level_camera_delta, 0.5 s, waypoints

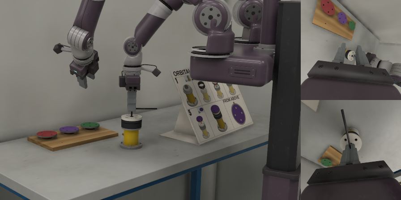R -57 417 1757, 0 100 1, 14 1 -99, 4. L -207 303 1668, 0 70 71, 50 -62 61, 34. Base. Camera 1423, 1 22 98, 100 -3 0

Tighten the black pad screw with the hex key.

R501501500499630501496 L500500500 B500500500
